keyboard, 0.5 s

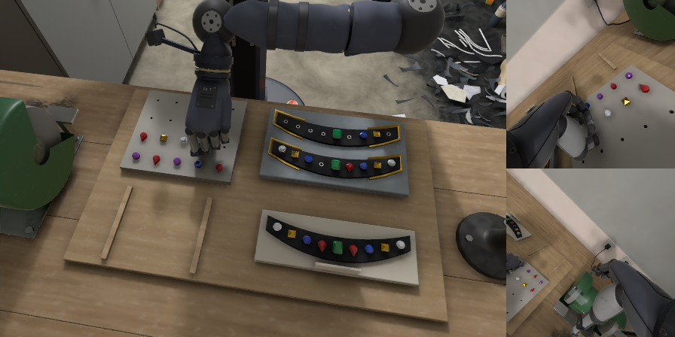R -327 243 410, 0 100 0, 0 0 -100, 96, tips 15 -12 123, 21 106 124, 4 106 125, -13 107 122, -28 104 102. L -95 560 373, -1 100 -5, 15 5 99, 2, tips 18 -34 106, 18 -58 108, 6 -43 71, -10 -40 62, -21 -39 56. Camera 585, 0 87 50, 100 0 0

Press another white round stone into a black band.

L> d53 r36 w3 i1 x2 thumb -1 1 1 index 0 -1 1 middle 0 0 -3 ring 0 -1 -2 little 0 -1 -1
